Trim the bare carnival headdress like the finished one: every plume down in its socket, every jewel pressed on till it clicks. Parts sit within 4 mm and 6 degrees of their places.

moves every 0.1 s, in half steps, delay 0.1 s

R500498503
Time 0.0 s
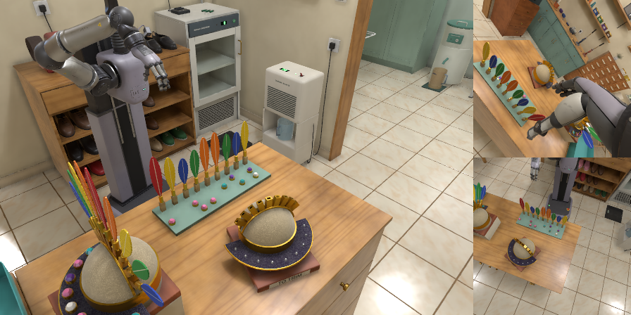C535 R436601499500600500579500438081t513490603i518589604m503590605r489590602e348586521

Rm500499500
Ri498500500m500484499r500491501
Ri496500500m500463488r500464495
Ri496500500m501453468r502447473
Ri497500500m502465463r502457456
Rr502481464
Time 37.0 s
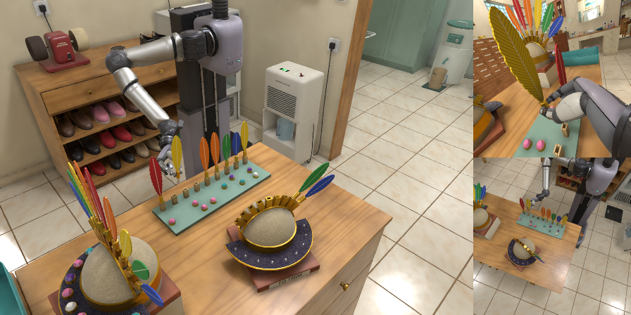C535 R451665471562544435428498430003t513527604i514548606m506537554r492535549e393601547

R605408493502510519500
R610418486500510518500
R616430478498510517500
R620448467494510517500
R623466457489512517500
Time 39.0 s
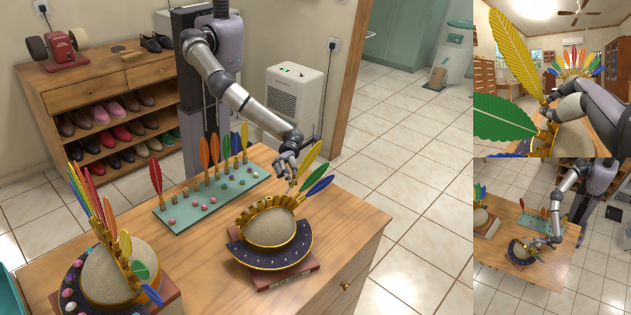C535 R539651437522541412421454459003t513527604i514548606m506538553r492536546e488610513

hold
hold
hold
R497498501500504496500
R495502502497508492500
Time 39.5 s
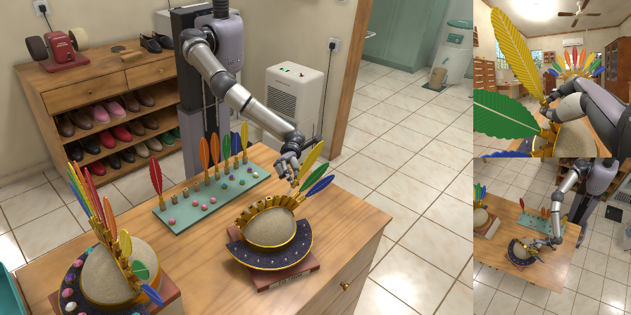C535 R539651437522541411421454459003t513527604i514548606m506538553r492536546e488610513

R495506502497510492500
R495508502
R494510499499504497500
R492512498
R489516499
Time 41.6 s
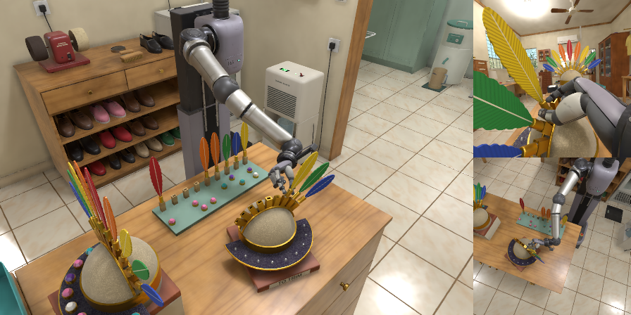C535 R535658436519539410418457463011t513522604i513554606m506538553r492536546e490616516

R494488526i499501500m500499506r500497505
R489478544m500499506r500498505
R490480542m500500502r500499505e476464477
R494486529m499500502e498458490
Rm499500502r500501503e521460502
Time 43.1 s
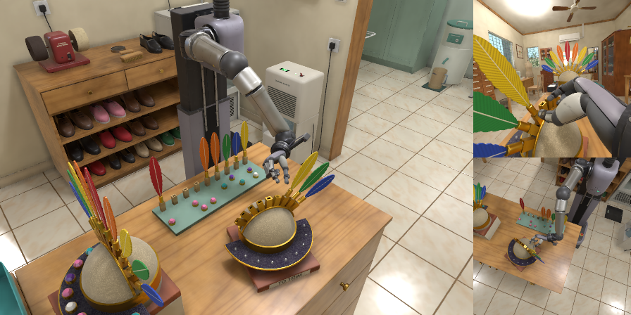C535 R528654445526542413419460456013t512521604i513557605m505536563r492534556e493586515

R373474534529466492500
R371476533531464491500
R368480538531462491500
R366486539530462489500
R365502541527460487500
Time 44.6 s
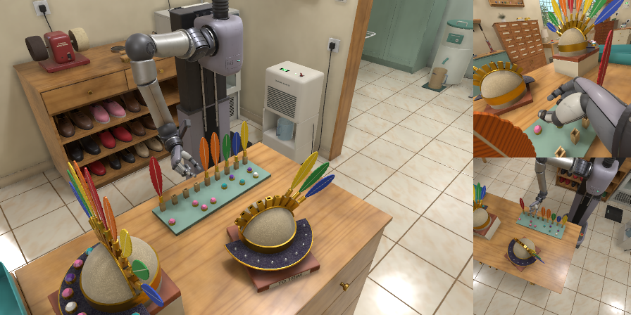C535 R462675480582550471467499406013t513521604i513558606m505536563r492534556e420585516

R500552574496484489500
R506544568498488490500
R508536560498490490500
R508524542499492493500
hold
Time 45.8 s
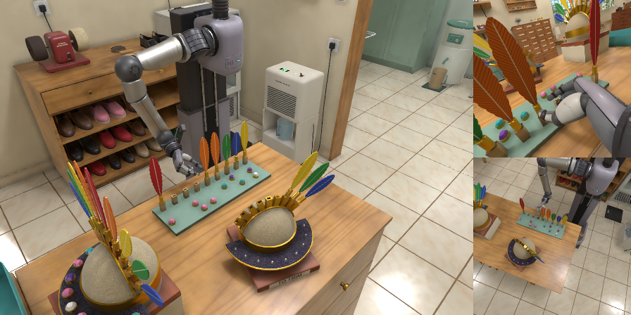C535 R463686496589542480478500402013t513521604i513558606m505536563r492534556e409600524

hold
hold
hold
R506502501500506500500
R512506504498512499500
R519510503496516498500
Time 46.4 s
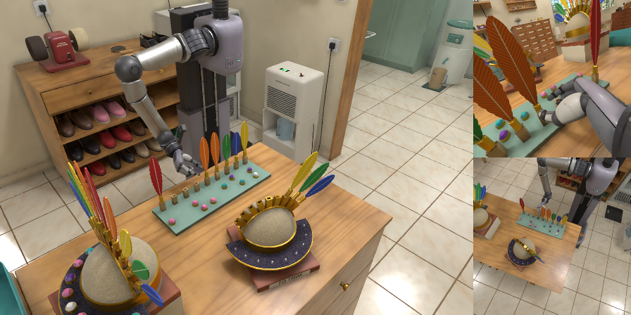C535 R463686496588542479477500403013t513521604i513558606m505536563r492534556e407601525

R521512502496514498500
R526512497
R528512494498504499500
hold
R513504497
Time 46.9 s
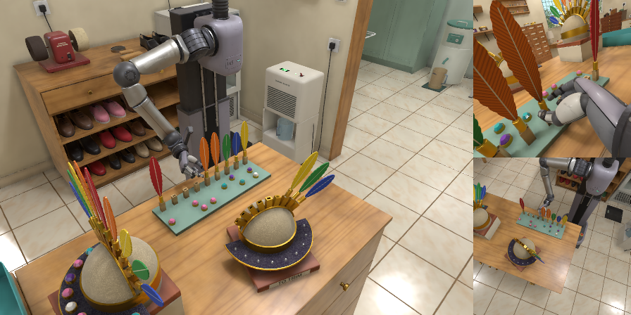C535 R468689495587540471469498405013t513521604i513558606m505536563r492534556e403609532

hold
Rt500504500i500495500
Rt500505500i500494500
Rt500505500i500494500
Rt500504500i501494500
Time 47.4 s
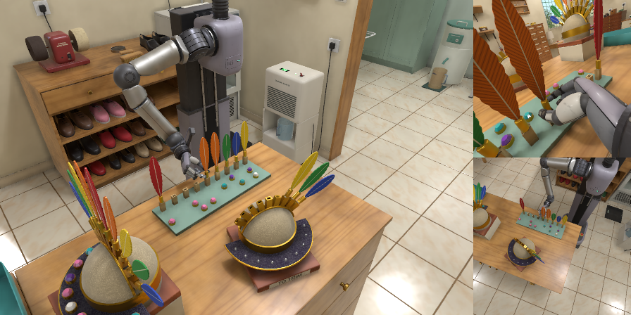C535 R469689495587540471469498405007t513525604i513553606m505536563r492534556e403610533

Rt500504500i501494500
Rt500502500
Rt500504499i500495498m500500499r500500499
Rt501508497i501491496m500500498r500500498
R502496501t501512496i502488495m500500497r500500497
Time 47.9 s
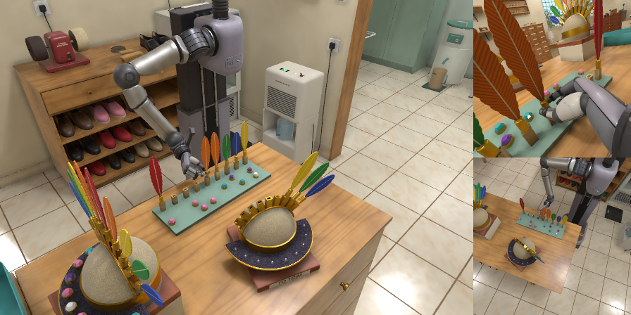C535 R469689495587540471469498405004t513526605i513549606m505536562r492534555e403610533

R502478501i502489496
R502456501t501512496m500500497r500500498
R505438496r500500498
R513430484501502503500m500500497r500500498
R529428456500504504500
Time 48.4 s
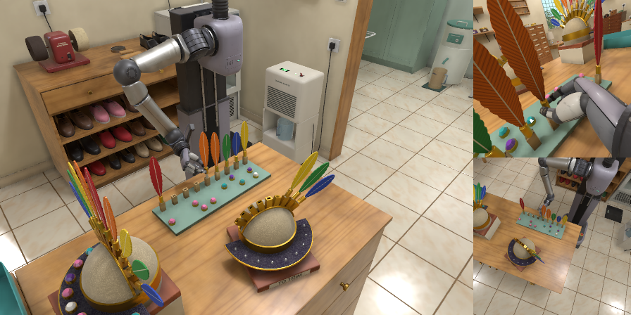C535 R469682495587540471469498405003t513527604i513549605m505536558r492534552e410598523

R544432431501504507500m500500497r500500498
R558440408501506507500
R563448398502506510500e539448481
R564448396502504510500m500500498r500501498
R564444396502504510500
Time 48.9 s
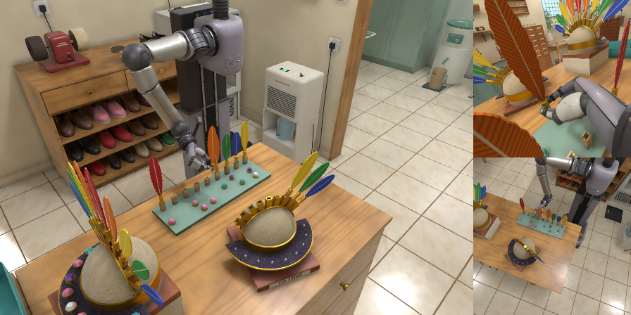C535 R479670478584545469466498406003t513527604i513549605m505537555r492534549e421584515

R566438401504504511500
R569434405503504513500t502511497m500501499r500501499
R577436411501506512500
R586442416496508512500
R596454421495512511500
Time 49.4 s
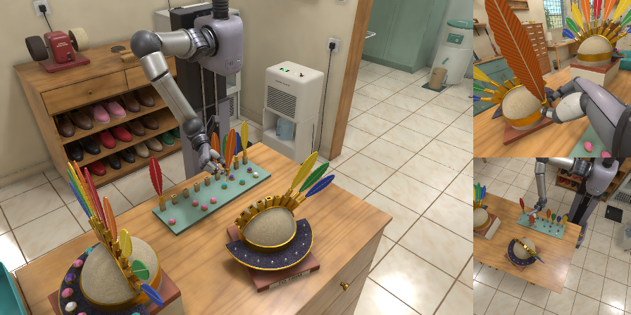C535 R493657457579552467464496407003t513527604i514549605m505537553r492535547e434574512

R604462427491514509500
R610468433489516508500
R614470439487518507500
R612474443487518507500
R605478448487516507500
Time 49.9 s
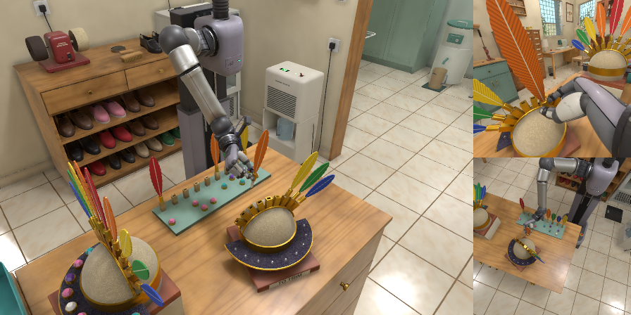C535 R514650441571554455455487412003t513527604i514549605m505538553r492535547e461572508

R585484456490514506500
R564486467492510503500
R539490481
hold
hold
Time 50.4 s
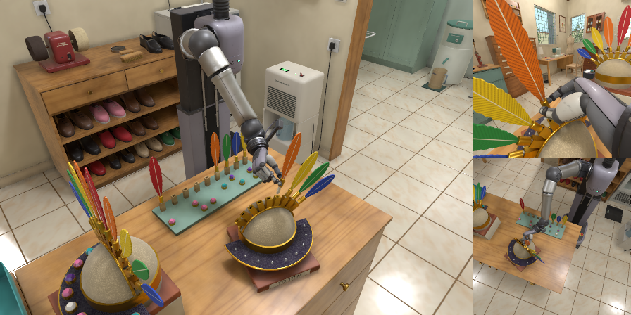C535 R530647433566553447448481417003t513527604i514549605m505538553r492535547e475576509

hold
R499498502
hold
R497500501
R493504501499500497500
R491510500
R491514500
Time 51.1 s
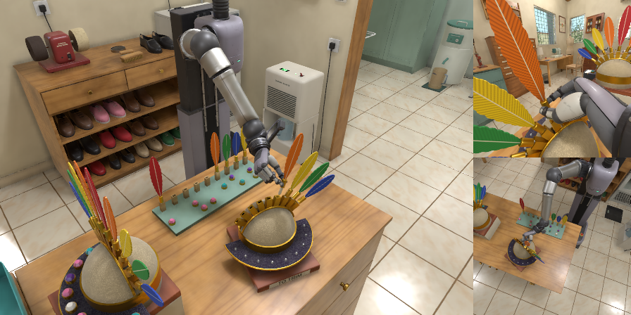C535 R529648433566553447448481417003t513527604i514549605m505538553r492535547e474577509

R493518501
R493522501
R493526501
R493530501
R494524499
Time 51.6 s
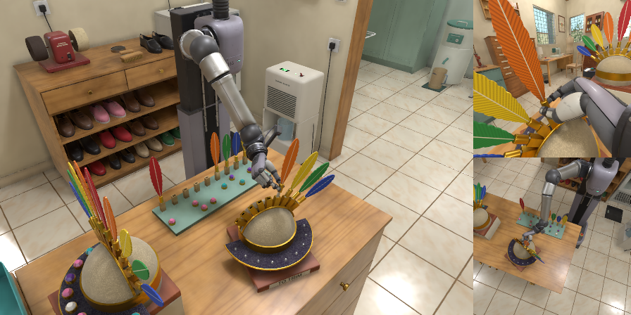C535 R528653432566552447448481417003t513527604i514549605m505538553r492535547e474581508

R497514501
R499504502
hold
hold
hold
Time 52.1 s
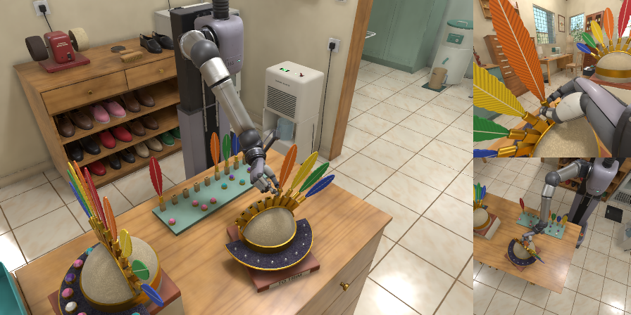C535 R527655432566552447448481417003t513527604i514549605m505538553r492535547e475583508

hold
R500498504
hold
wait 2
Rt500506498i501494498
Rt500499500i500499500
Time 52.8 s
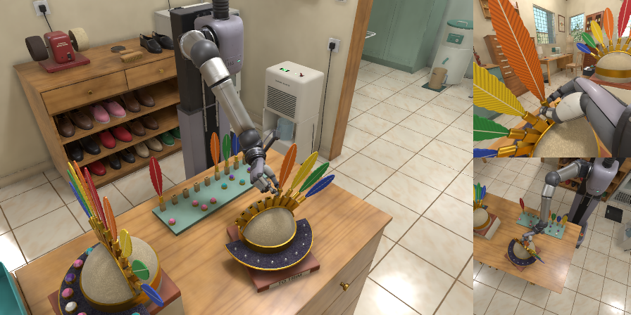C535 R527655432566552447448481417003t513527604i514549605m505538553r492535547e475582508

Rt500498500i500501500
Rt500497500i500503500
Rt500497500i499504500
R499496502
Rt500499500i500503500m500500502r500499503
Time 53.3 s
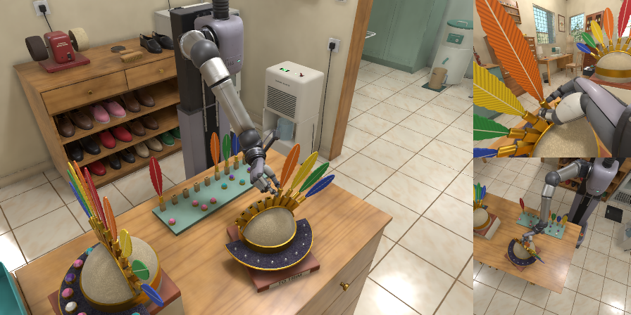C535 R527655432566552447448481417010t513523604i513553606m505538553r492535547e475582508

Ri500502500m500499506r500498505
R493490510m500499504r500498505
R476478521t499500500m500498504r500499505
R451472535t499498500i499503500m500499503
R424476544503500499500m500499503
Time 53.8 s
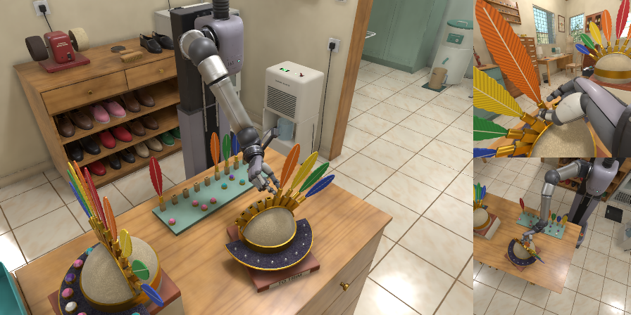C535 R523653434566552447448481417010t513523604i513556606m505535559r492533554e471579508

R403492545508500497500m500500502r500501501
R388512540513500496500t500499500
R379526535513500496500m500501501
R375532533513500496500
R377534539510502494500m500501501
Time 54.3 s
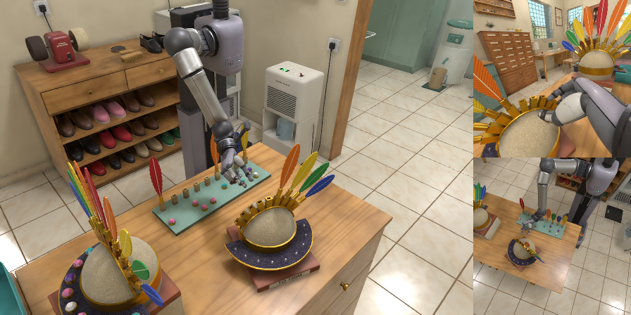C535 R500655442567555451448489416013t512521604i512558606m506536561r492534555e451574508

R381538545508504493500m500501501
R387544555506506492500
R395552561504506493500
R400558568501508494500
R405562573499510493500
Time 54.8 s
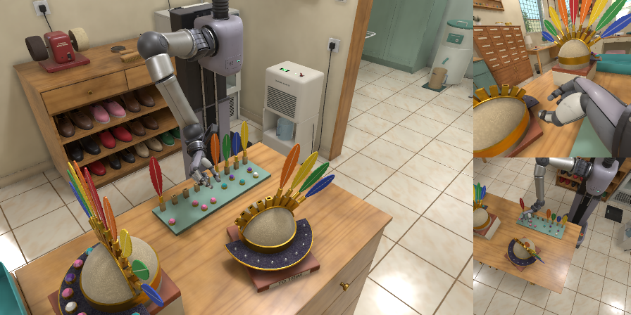C535 R476665453569553450444495417014t512521604i512558606m506537562r492534555e432579511

R406562574497512492500
R406560575497512492500
R403558572497512492500
R399556570497510492500
R393552556497510492500
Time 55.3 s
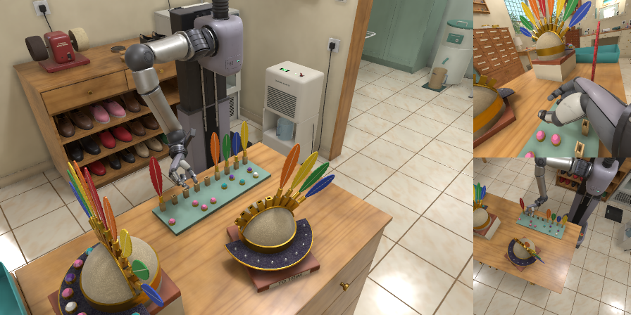C535 R456678468567548444437497422014t512521604i512558606m506537562r492534555e420589515

R390546536497508492500
R393536511497508492500
R406526490497506492500
R422518476
R437512470497502496500
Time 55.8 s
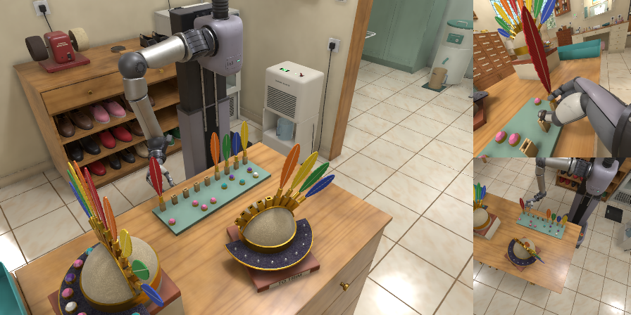C535 R434685470567543440433500426014t512521604i512558606m506537562r492534555e413596520

R455506475499502497500
R474502485
hold
hold
hold
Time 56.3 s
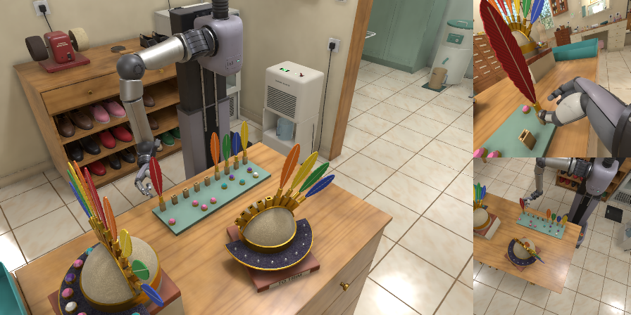C535 R428686467567542439433500426014t512521604i512558606m506537562r492534555e412597521

hold
hold
R503498499
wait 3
R513506491498502499500
R522512482496502498500
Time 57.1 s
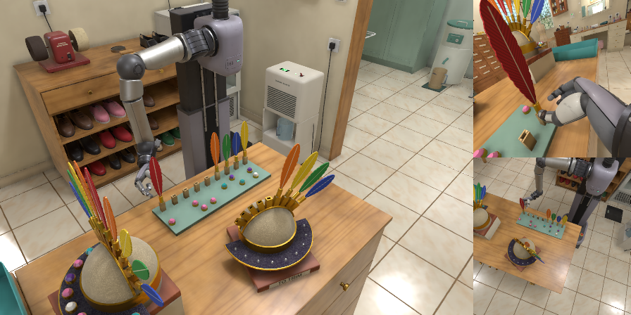C535 R429687467567542439432500426014t512521604i512558606m506537562r492534555e411598522

R527514478495502497500
R524512479495502497500
R518508487
hold
R505500498
